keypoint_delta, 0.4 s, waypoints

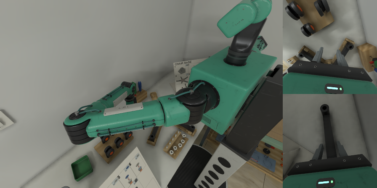R 684 815 1303, -42 83 36, 65 0 76, 46. L -107 684 618, 0 100 0, -16 0 99, 46. Base. Camera 852, -3 65 76, 100 5 0

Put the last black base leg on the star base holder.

R492516507501500501501500501 L500499499 B500500500
